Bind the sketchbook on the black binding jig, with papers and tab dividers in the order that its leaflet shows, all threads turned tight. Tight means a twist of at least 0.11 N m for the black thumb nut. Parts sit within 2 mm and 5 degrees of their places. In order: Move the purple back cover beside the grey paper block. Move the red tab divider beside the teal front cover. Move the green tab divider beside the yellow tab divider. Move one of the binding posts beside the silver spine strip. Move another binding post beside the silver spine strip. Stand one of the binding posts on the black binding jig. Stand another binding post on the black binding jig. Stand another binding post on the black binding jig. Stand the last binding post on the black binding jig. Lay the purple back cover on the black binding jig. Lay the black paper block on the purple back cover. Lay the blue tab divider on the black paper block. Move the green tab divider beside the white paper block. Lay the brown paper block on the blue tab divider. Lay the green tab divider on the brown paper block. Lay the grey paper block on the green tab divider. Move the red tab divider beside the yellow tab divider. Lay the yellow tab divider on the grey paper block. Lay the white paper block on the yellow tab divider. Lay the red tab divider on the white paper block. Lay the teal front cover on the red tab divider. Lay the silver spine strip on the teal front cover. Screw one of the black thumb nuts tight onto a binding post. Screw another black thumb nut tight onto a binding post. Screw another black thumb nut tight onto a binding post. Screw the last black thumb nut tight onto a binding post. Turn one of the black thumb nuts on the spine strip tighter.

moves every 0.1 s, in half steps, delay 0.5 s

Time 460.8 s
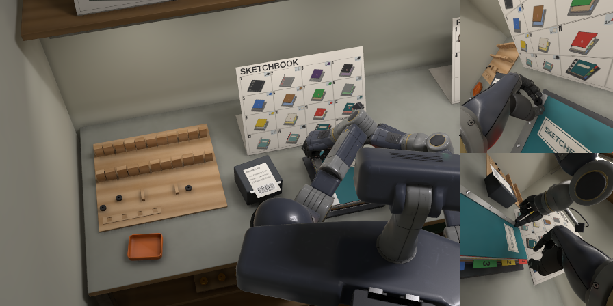C550 R595829523470583547415454525009t515530624i515564626m506544574r490540566l479539560e634801419 L557838524499600500591501458016t515469625i523438626m506438626r490460566l478460559e540797446

L496498497500604498500l501499498
L496498497500606500500t499492498i500504499m500504499r500500497l500499498
L498498498500608500500t499490497m500505498r500500497l500500498
L498498498500608500500l500500498
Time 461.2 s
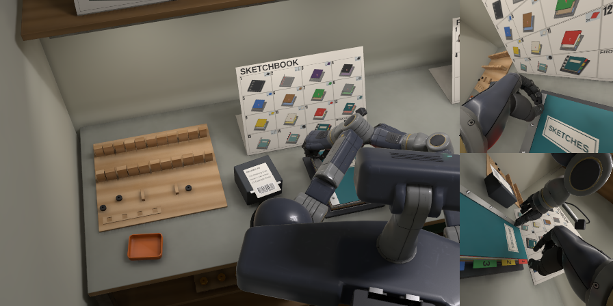C550 R595829523469583547415454525009t515530624i515564626m506544574r490540566l479539560e634801419 L557838524499600500576500436013t516467624i523439625m506439625r490460563l479460556e534804440

L498498500500606500500t498489497i499505499m500506498r500499498l500499498
L498498500500606498500l500499498
L498498500500606498500r500499499
L498498500498606500500
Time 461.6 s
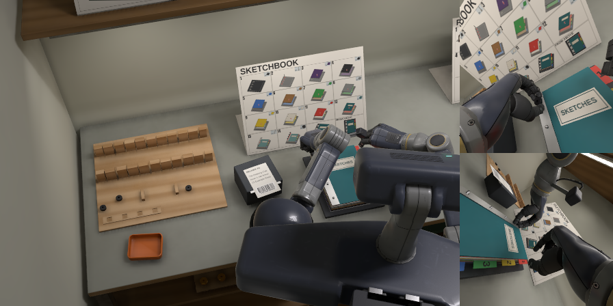C550 R595829523470583547415454525009t515530624i515564626m506544574r490540566l479539560e634801419 L557838524499600500508500400013t516467624i524439625m506439625r490460560l479460554e520812433

L498498500498608500500i499505498r499499499l500499499
L498498500498598498500
L500496498498558498500
Lr500498499
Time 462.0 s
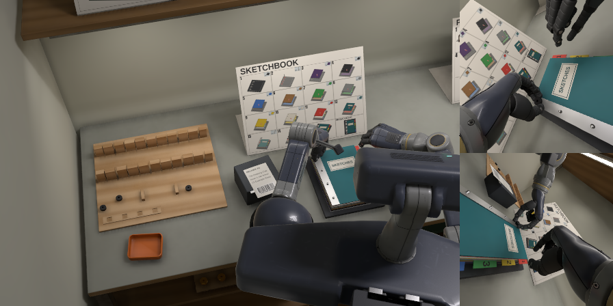C550 R595829523470583547415454525009t515530624i515564626m506544574r490540566l479539560e634801419 L557838524499600500434500425012t516466624i524439625m506439625r490459558l478459552e513808438

L498496498
Lt498493498i499503499m500504498
hold
L500498498500498500500t498496499i500502500m500503499
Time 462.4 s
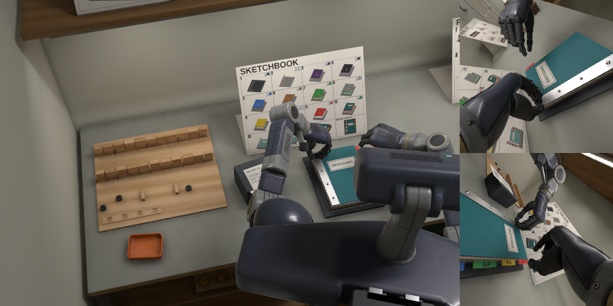C550 R595829523470583547415455525009t515530624i515564626m506544574r490540566l479539560e634801419 L556838525499600501401499489012t516467624i524439625m507439625r490459557l478458551e512796452

L500498498500494500500t500499500i500501500m500501500
L498498498500478500500t500501500i500499500m500499500
L499498496500444500500t500502500i500498500m500498500
L501500496500414500500t500503500i500497500m500497500
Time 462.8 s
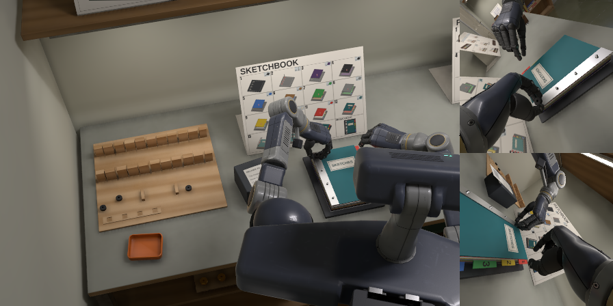C550 R595829523470583547415454525009t515530624i515564626m506544574r490540566l479539560e634801419 L556838524500600500400500492013t516467624i524439625m507439625r490457556l478458550e512795452

L501500496500404500500
L503498496500402500500m500498500
L505498497500402500500
L503500496500402500500m500499500r500501501l500501501
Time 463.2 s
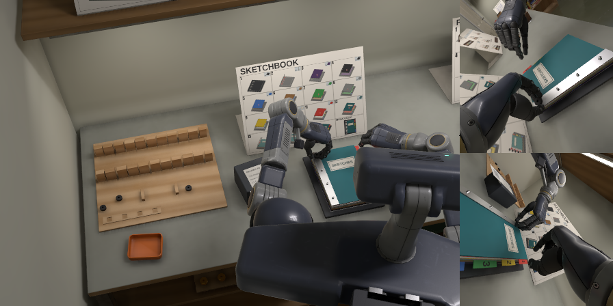C550 R595829523470583547415454525009t515530624i515564626m506544574r490540566l479539560e634801419 L556838525500600500402500478016t516468624i524438625m507438625r490457556l478458550e512801447

L503500496500402502500r500501502l501503503
L502500498500402502500t499501500r500502506l500502504
L502500498502400502500
L502500498500400502500r500501503l500500502
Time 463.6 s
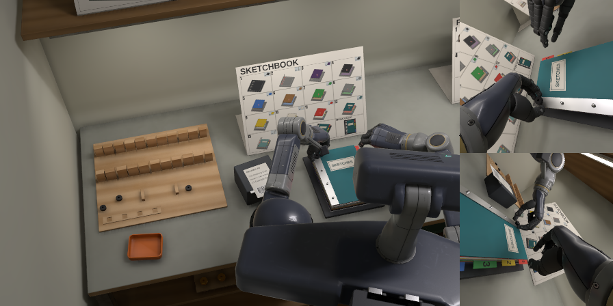C550 R595829523470583547415455525009t515530624i515564626m506544574r490540566l479539560e634801419 L556838524500600500442500419021t516471624i524435625m507435625r490457556l478458550e514811434

L502500498500402502500i500499500r500500502l501500502
L502500498500402502500r500500502e560446554
L502500498500400500500l500500502
L501498496498412500500r500500502l500500502
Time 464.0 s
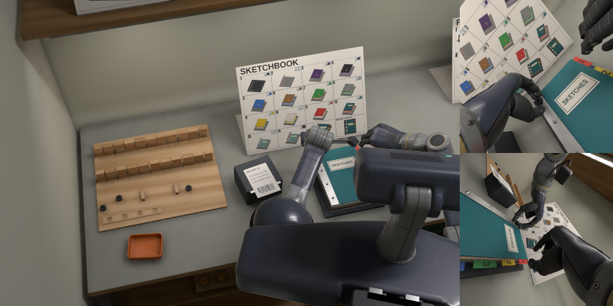C550 R595829523470583547415454525009t515530624i515564626m506544574r490540566l479539560e634801419 L556838524500600500512500401021t515471624i524435625m507434625r490459560l478460554e523811434

L503498494498452502500
L501498496500486502500
Lr500500501l501500501
hold
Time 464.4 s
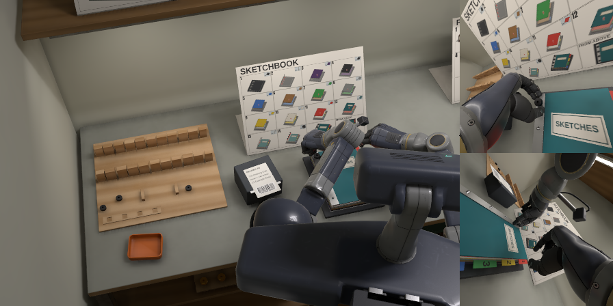C550 R595829523470583547415454525009t515530624i515564626m506544574r490540566l479539560e634801419 L557838525500600501577500436022t515471624i524435625m507434625r490459563l479460556e536801443

Ll500500501
Lr500501501
L498500498l500501501
hold
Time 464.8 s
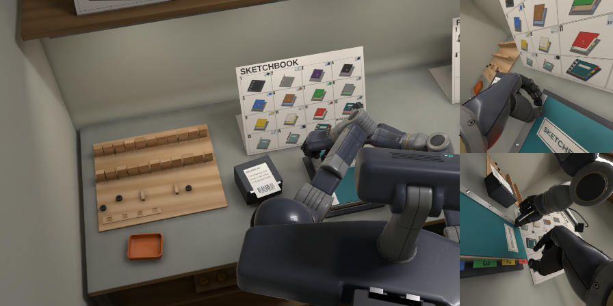C550 R595829523470583547415454525009t515530624i515564626m506544574r490540566l479539560e634801419 L557838524500600501593501463022t515472624i524435625m507434625r490459564l478460558e541795447

hold
L498500498500504500500t500498500i500501500m500502500
L498500498500508500500t500495500i500504500m500505500
L498498498500512500500t500495500m500505500
L498500498500518500500t500496500i500504500m500504500
L498500498500526500500t500497499i499500500m500502499
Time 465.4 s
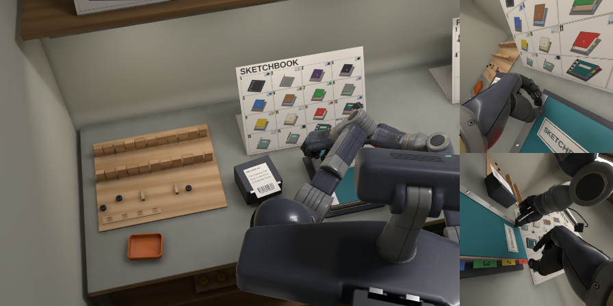C550 R595829523470583547415454525009t515530624i515564626m506544574r490540566l479539560e634801419 L557838524500600500593501462022t515472624i524435625m507434625r490460566l479461559e541795447

L498500498500538500500t500492497i499502499m499504498r500499498l500499498
L498500498500566500500t500488496i499504498m499506497r500500497l501500497
L496500497498592500500t500488496r500500497l501499497
L496500497500604500500i500504499m500506498r500500497l501499497
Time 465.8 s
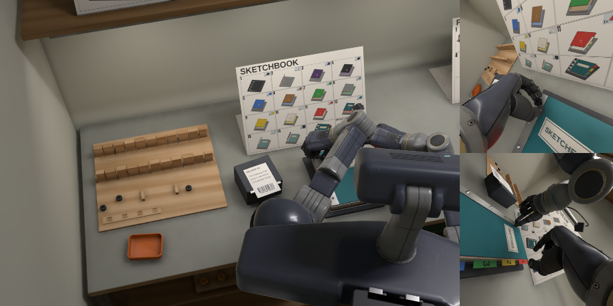C550 R595829523470583547415454525009t515530624i515564626m506544574r490540566l479539560e634801419 L557838524499600500590501456016t515469625i524438625m507438626r490460566l479461559e539798445

L496500497500606500500r500500497
L496500497500608500500t498489497r500500497l500500498
L498500500500608498500t497490497i499505499r500500497l500500498
L498500500500606498500e454494511
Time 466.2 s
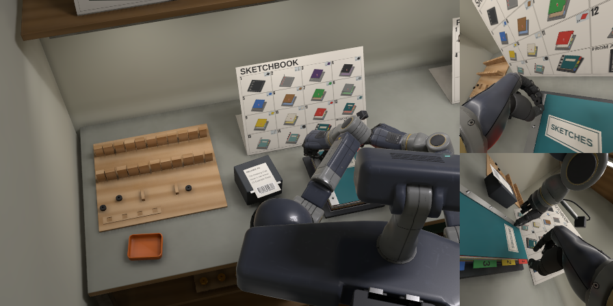C550 R595829523469583547415454525009t515530624i515564626m506544574r490540566l479539560e634801419 L557838524500600500565500424013t516467624i523439625m506439625r490460564l479461557e530807438

L496500499500606500500r500499497l500499498
L496500499500608500500
L496500501500608498500
L496500501498604498500t496489497r500499499l500499499
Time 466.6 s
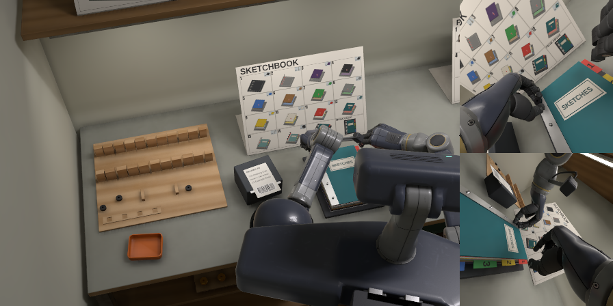C550 R595829523469583547415454525009t515530624i515564626m506544574r490540566l479539560e634801419 L557838524499600499490499401012t517466624i524439625m506439625r490460560l479460554e518812433

L498498500498598498500
L498498500500564498500
Lr499499499
L498498498
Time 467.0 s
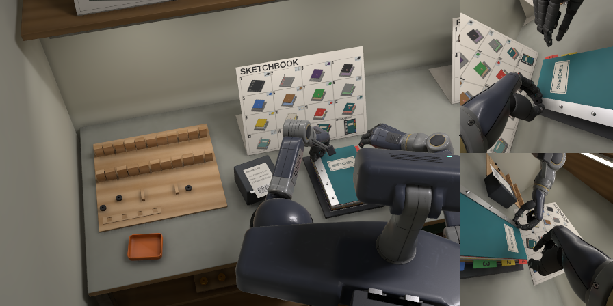C550 R595829523470583547415454525009t515530624i515564626m506544574r490540566l479539560e634801419 L556839524498600500421499439012t517466624i524439625m506440625r490459557l479459552e511806442

L498498498498500500500
hold
hold
L498498498500494500500t496492497i499504498m500504498
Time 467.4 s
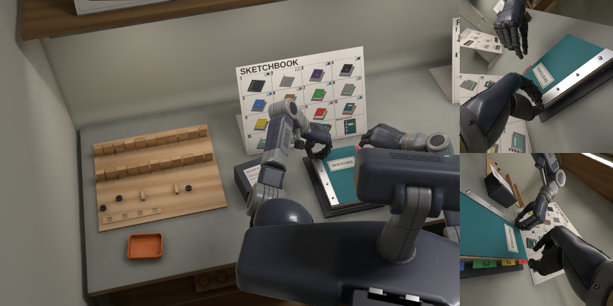C550 R595829523470583547415454525009t515530624i515564626m506544574r490540566l479539560e634801419 L556838525500600501400500491012t517466624i524439625m506440625r490458557l478458551e512795452

L498500498500484500500t499497499i500502499m500502499
L498500498500452502500t500501500i500499500m500499500
L498500498500418502500t501502500i500497501m500498500
L500500498500404500500t501503500i500496500m500497500
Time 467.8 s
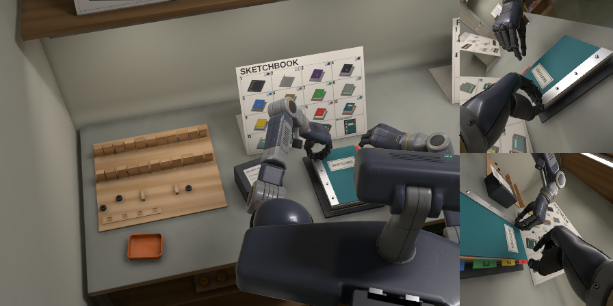C550 R595829523470583547415454525009t515530624i515564626m506544574r490540566l479539560e634801419 L556838524500600500400500492012t516466624i524439625m506439625r490458556l478458551e512795452

L501500496500402500500t500503500i500497500
L503498496502402500500m500497500
L503500496502402500500t500501500i499500500
L503500496500402500500t500501500i500501500r500500501l500500501
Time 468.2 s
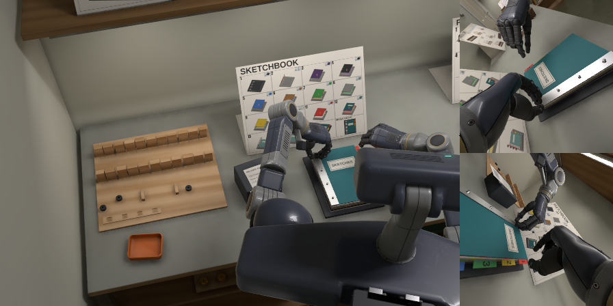C550 R595829523470583547415454525009t515530624i515564626m506544574r490540566l479539560e634801419 L556838524499600500406499466015t516468624i524438625m506438625r490458556l478458551e511803444

L505498497500402500500i500501500r500501502
L507500497500400502500
L506500499500400502500t505500500l500501501
L508500499500402500500t508500500
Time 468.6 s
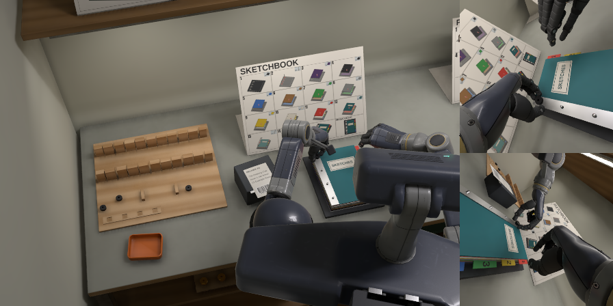C550 R595829523470583547415454525009t515530624i515564626m506544574r490540566l479539560e634801419 L556838524500600500454500411021t516471624i524434625m506435625r490458556l478458551e515812433

L511502498500402500500t511499500
L511504498500400500500t514500501i500498501
L504500499498406502500i500499500
L501498494498442502500t500499500
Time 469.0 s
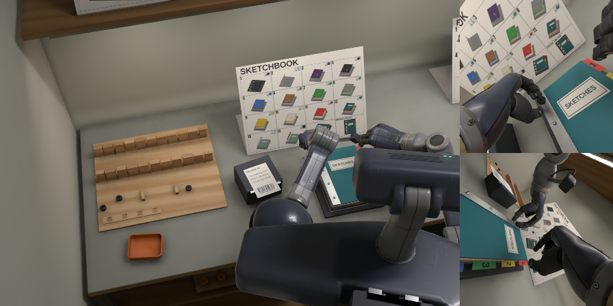C550 R595829523470583547415455525009t515530624i515564626m506544574r490540566l479539560e634801419 L555838524500600500527500404022t509472624i524436625m506434625r490459558l478458552e525810435

L499500494t496500500
Lr500500501l501500501
hold
hold
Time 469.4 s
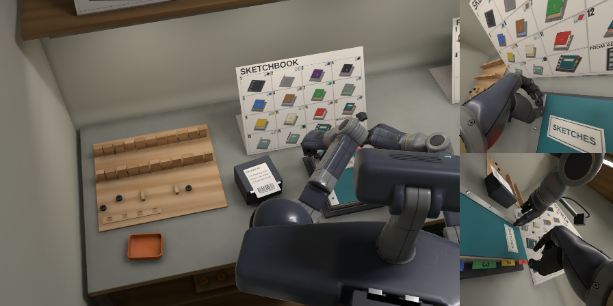C550 R595829523470583547415454525009t515530624i515564626m506544574r490540566l479539560e634801419 L557838525500600501585500447022t519472624i524435625m506434625r490459558l478459553e539797445

hold
L500498498500504500500t499496500i500504500m500504500r500501507l501502506
L498498498500508500500
L498500498500512498500t499496500i500504500m500504500
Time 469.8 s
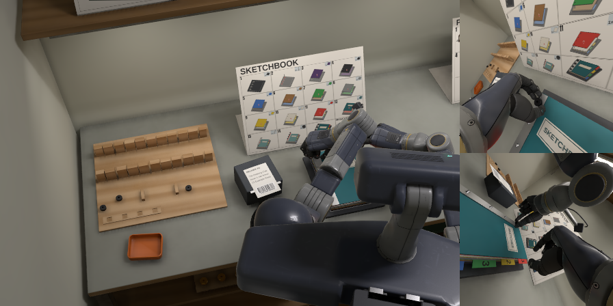C550 R595829523470583547415454525009t515530624i515564626m506544574r490540566l479539560e634801419 L557838524499600500593501462022t517471624i524435625m506434625r490459559l478459553e541795447

L498500498500518500500t499500500i500499500m500499500
L498500498500526500500t500495498i500501499m500501499r500500499l500500499
L498500498500538500500t500491497i499503499m500503498r500500497l500500497
L496500497500566500500t501488496i499505498m500505498l501500497e450544472
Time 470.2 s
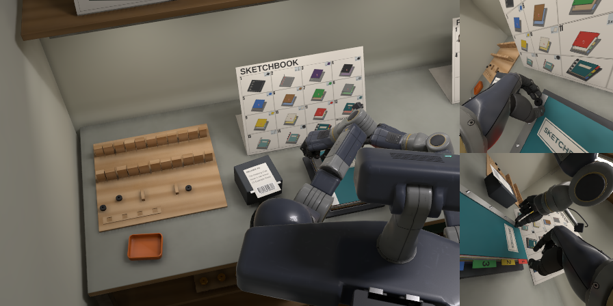C550 R595829523469583547415454525009t515530624i515564626m506544574r490540566l479539560e634801419 L557838524499600500592501460019t516470624i524436625m506436625r490460563l479461557e540796446

L496500497500592500500t500490497i499504499r500500497
L496500497500604500500r500500497l501499497
L496500497500606500500
L496500499500606500500t498491497i500504499r500500497
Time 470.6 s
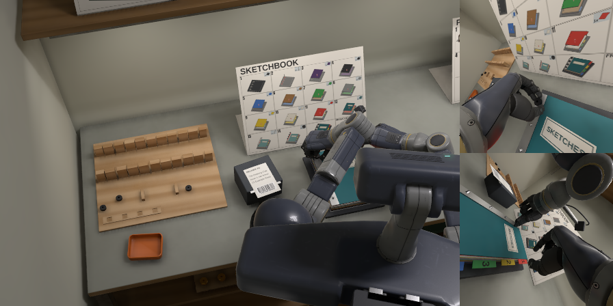C550 R595829523469583547415454525009t515530624i515564626m506544574r490540566l479539560e634801419 L557838524500600500584500446015t516468624i524438625m506437625r490460565l479461559e536801443

L496500499500606500500r500499497l500500498
L496500499500608498500
L496500499500608498500r500499497l500500498
L496498501500606498500
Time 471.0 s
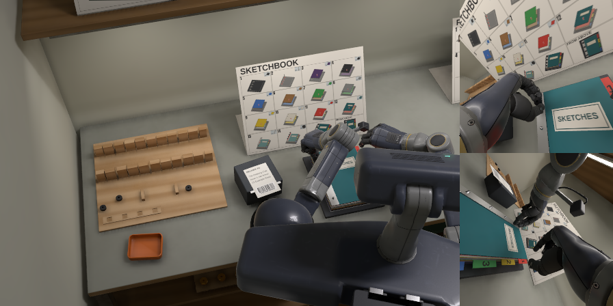C550 R595829523469583547415454525009t515530624i515564626m506544574r490540566l479539560e634801419 L557839524499600500530500405013t517466623i523439625m506439624r490460561l479461555e523811434

L496498501500606500500
L498498502500606500500t497491498i499505499m500504499r500499499l500499499
L498498502498598498500
L498496500498562498500
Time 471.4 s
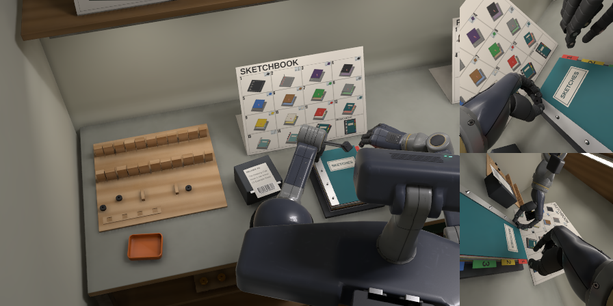C550 R595829523469583547415454525009t515530624i515564626m506544574r490540566l479539560e634801419 L557839524499600500452499413012t517466623i524439625m506439624r490459558l479460553e514811435

L498498498500524498500t497491497r499499499l500499499
L498498498
hold
Lt498493498i499505499m500503499
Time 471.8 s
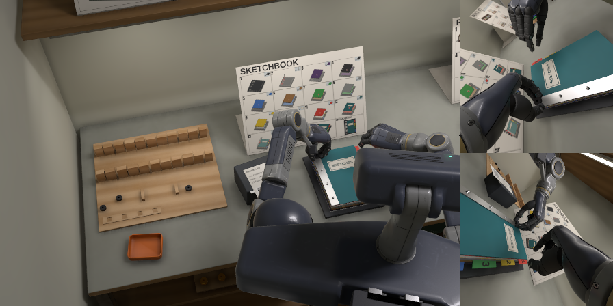C550 R595829523470583547415454525009t515530624i515564626m506544574r490540566l479539560e634801419 L556839524499600500404499473012t517466624i524439625m506439624r490458557l479460552e512798450

L500498498500494500500t499497499i500502499m500501499
L500498498500486500500t500501500i500499500m500499500
L498500498500456502500t500502500i500497500m500498500
L498498498500422502500t500503500i500496500m500497500
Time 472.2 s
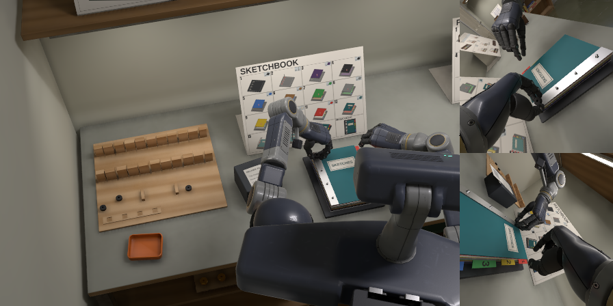C550 R595829523470583547415454525009t515530624i515564626m506544574r490540566l479539560e634801419 L556838524500600501400500492013t517466624i524438625m506438625r490458556l478458551e512795452

L501498496500404500500i500498500m500498500
L503498496500402498500
L505498497500402500500r500500501l500500501
L505498497500402500500t499501500r500501502l500501504
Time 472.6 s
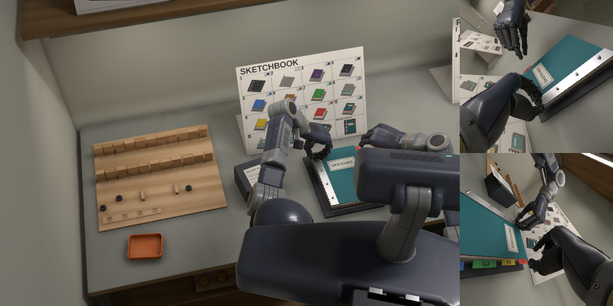C550 R595829523470583547415454525009t515530624i515564626m506544574r490540566l479539560e634801419 L556838525500600500402500482015t517467624i524438625m506437625r490458556l478458551e511799448

L503500496502402500500t499502500r500502506l500501503
L502500498500402502500r500501504l501502505
L502500498500400502500l501500503e542486519
L502500498500400502500r500500502l500500503
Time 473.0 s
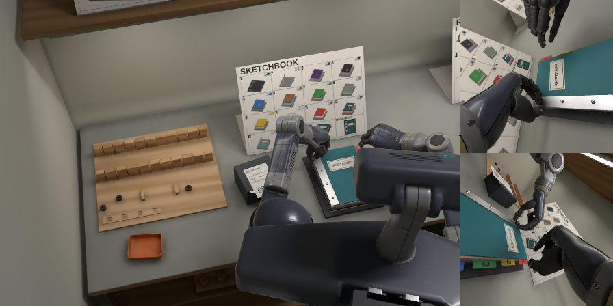C550 R595829523470583547415454525009t515530624i515564626m506544574r490540566l479539560e634801419 L556838524500600500437500422020t517470624i524434625m506435625r490458556l478458551e514810435

L502500498500402502500l500500502
L502500498500402502500r500500502
L500500498500400502500r500500502
L500500498500406500500r500500502l501500501
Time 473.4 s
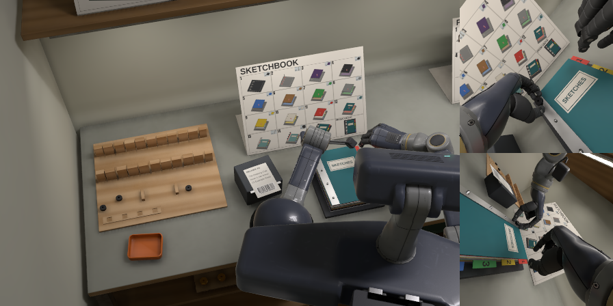C550 R595829523470583547415454525009t515530624i515564626m506544574r490540566l479539560e634801419 L556838524500600500507500400022t516471624i524435625m506435625r490459561l478460555e521811434

L501500496500440500500r500500502
L501500494498478500500
L499500496498496500500i500499500l500501501
hold
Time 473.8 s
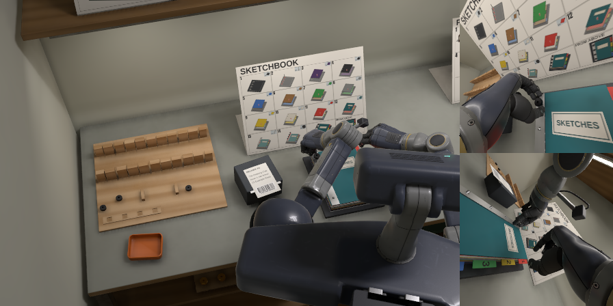C550 R595829523470583547415454525009t515530624i515564626m506544574r490540566l479539560e634801419 L557838525500600501573500432022t516472624i524435625m506435625r490459563l478460558e535802443

Li499499500
Lt499498500i500502500m500502500r500500501
L498500498500504500500t499496500i500504500m500504500
L498500498500508500500
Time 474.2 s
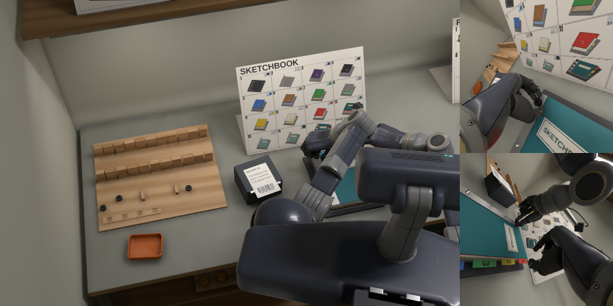C550 R595829523470583547415454525009t515530624i515564626m506544574r490540566l479539560e634801419 L557838525500600500593500463022t516472624i524435625m506435625r490459565l479460559e541795447

L498500498500512500500t500497500i500505500m500504500
L498500498500518500500t500499500i499500500m500499500
L498500498500526500500t501495498i499501499m500502499r500500499l501500499
L498500498500536500500t501489497i499503499m500504498r500500497l501499497
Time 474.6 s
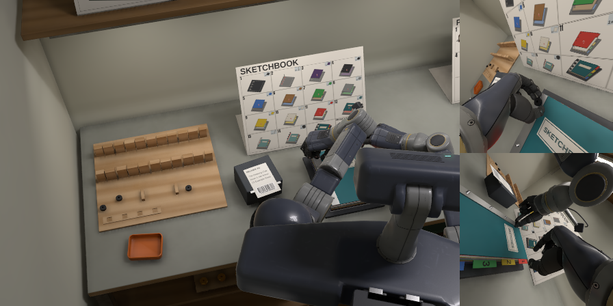C550 R595829523469583547415454525009t515530624i515564626m506544574r490540566l479539560e634801419 L557838524500600500592500461019t515470624i524436625m506437625r490459566l478461559e540795447

L498500498500562500500t501489497i500504499m500505498
L498500498500590498500t500490497i500505499m500505498r500500497
L496500497500604500500t499490497m500505498r500500497l501500498e430548458
L496500497500606500500l501500498
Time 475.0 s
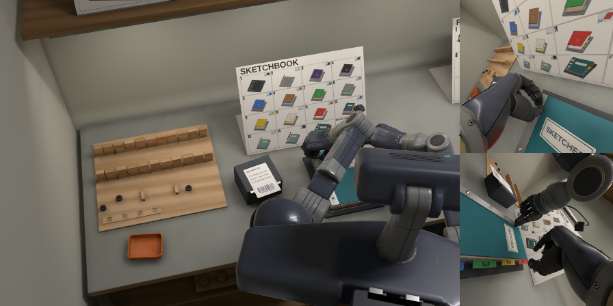C550 R595829523469583547415454525009t515530624i515564626m506544574r490540566l479539560e634801419 L557838524499600500586501449016t515469624i523438625m506438625r490459566l478461559e538799445

L498500498500606500500t498490497r500500497l500500498
L498500498500608500500l500500498
L498500500500608500500r500499497l500500498
L496500499500606498500
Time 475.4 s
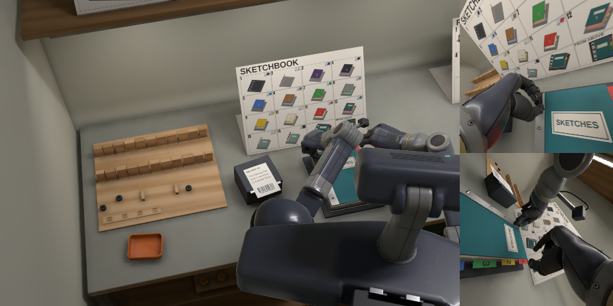C550 R595829523469583547415454525009t515530624i515564626m506544574r490540566l479539560e634801419 L557838524499600500541500409013t517467624i524439625m506439624r490459562l479460556e526809436

L496500499498606498500t498490497r500499498l500499498
L496500501498608500500
L498500502500606500500
L498498500500600498500r500499499l500499499
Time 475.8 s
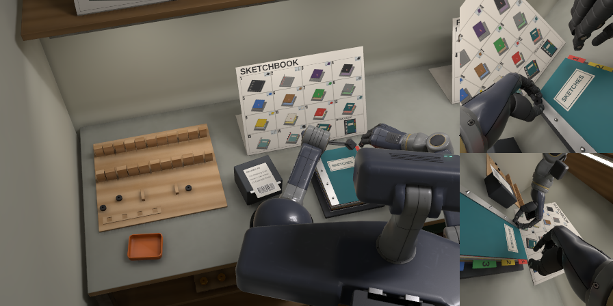C550 R595829523470583547415454525009t515530624i515564626m506544574r490540566l479539560e634801419 L557838524499600500463500407013t516467624i524440625m506439624r490459559l479460553e515812433

L498498500498568498500
L498498500498526498500
hold
L498498498500500500500
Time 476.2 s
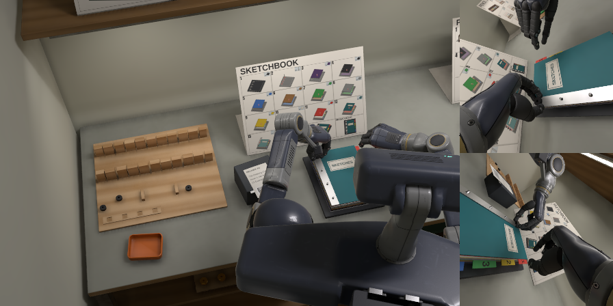C550 R595829523470583547415454525009t515530624i515564626m506544574r490540566l479539560e634801419 L556839524498600500407499463012t516467624i524439625m506439624r490458557l478459552e511802445

L498498498t497492498m500504499r500499499
L498498498500496500500t499497499i500502499m500502499
L498498498500488500500t500501500i500499500m500499500r500501500
L498500498500458502500t500502500i500498500m500498500r500501501
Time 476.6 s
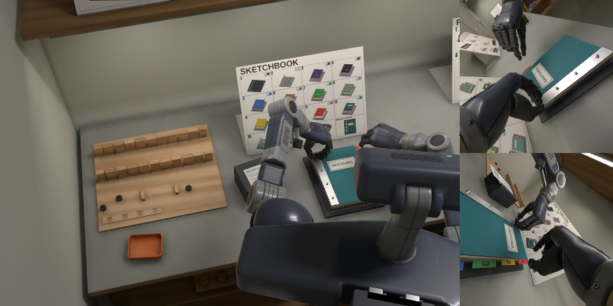C550 R595829523470583547415454525009t515530624i515564626m506544574r490540566l479539560e634801419 L556839525500600500400500492013t516467624i524439625m506439624r490458556l478458551e512795452

L500498498500424502500t500502500i500497500m500498500
L501498496500406500500t500502500
L501498496502402498500t500501500
L503498496502402500500
